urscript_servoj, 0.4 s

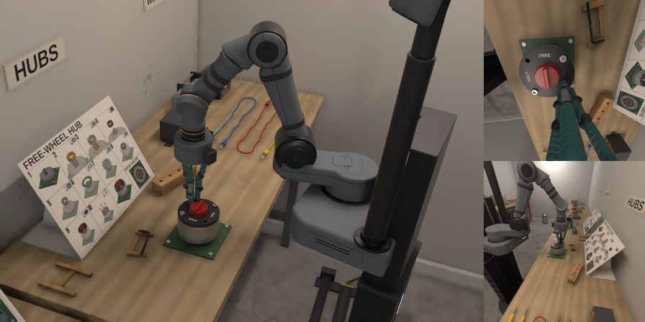R joints -21 -6 13 130 -12 43 -123, 444 174 109, 0 -1 -100, 66 75 0, 13. Torso joints 779. Base. Camera -206 1168 1013, 38 -75 -55, -87 -49 7
servoj([-0.3627, -0.1037, 0.2227, 2.2700, -0.2037, 0.7581, -2.1506])
rq_move(230)
set_torso([0.779])
set_base([0.000, 0.000, 0.0000])

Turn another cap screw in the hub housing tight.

servoj([-0.5241, 0.1524, 0.2217, 2.2682, -0.1998, 0.7573, -1.3932])
rq_move(241)
set_base([0.000, 0.000, -0.0001])
